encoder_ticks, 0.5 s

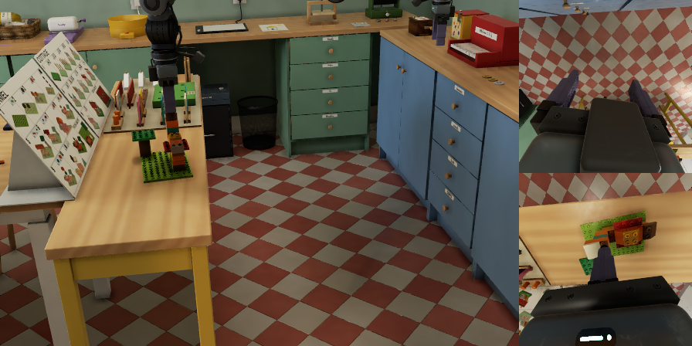R joints -44 72 -104 80 57 -7 -114, -296 -543 917, 0 1 -100, 34 -94 -1, 0. L joints 12 -2 -10 88 2 -100 8, 494 170 945, 0 0 -100, 0 -100 0, 94. Torso joints 606. Base. Camera 155 -2036 1389, -13 91 -40, 99 13 -4
1552,2870,865,2961,2699,1965,755,0,2181,2029,1934,3050,2075,912,2136,94,606,0,0,2048

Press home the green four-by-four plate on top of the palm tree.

1548,2877,865,2970,2704,1964,752,0,2181,2029,1934,3051,2075,911,2137,94,605,0,0,2048
